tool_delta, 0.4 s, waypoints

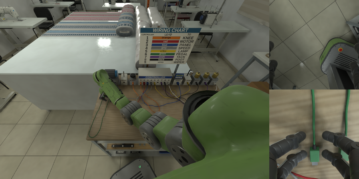R -209 698 492, 1 100 4, -98 0 18, 25, tips 19 -20 147, 18 21 147, -18 21 147, -18 -21 147. L -565 695 -97, 0 100 0, 61 0 79, 126, tips 18 74 147, 18 -74 147, -18 -74 147, -18 74 147. Base. Head -30 50. Camera 721, 0 76 65, 100 0 0

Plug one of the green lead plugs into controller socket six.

R500500506500500500499t500503500i500498500m500497500r500503500 L500500500500500500500 B500500500
